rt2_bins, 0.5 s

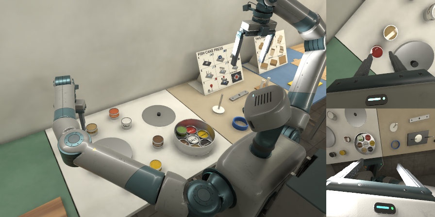R 337 -277 474, 0 0 -100, -34 -94 0, 128. L 762 369 98, -2 -1 -100, -57 -82 1, 63. Camera -117 567 882, 60 -51 -61, -62 -78 5

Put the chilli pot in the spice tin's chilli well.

0 128 128 128 128 128 128 0 131 134 115 127 127 116 130
